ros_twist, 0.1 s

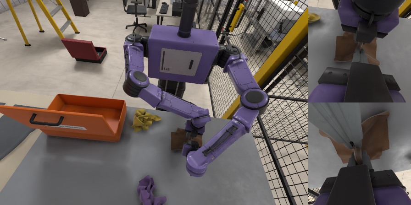R 373 129 902, 0 0 -100, -11 -99 0, 19. L 437 122 936, -70 8 -71, 11 99 0, 3. Base. Camera 764 -62 1657, -62 -5 -78, -14 99 4

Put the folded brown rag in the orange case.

right_twist: {linear: {x: 0.001, y: -0.006, z: 0.000}, angular: {x: 0.00, y: 0.00, z: 0.00}}
right_gripper: {position: 0.009}
left_twist: {linear: {x: 0.000, y: 0.000, z: 0.000}, angular: {x: 0.00, y: 0.00, z: 0.00}}
left_gripper: {position: 0.000}
cmd_vel: {linear: {x: 0.000, y: 0.000}, angular: {z: 0.00}}
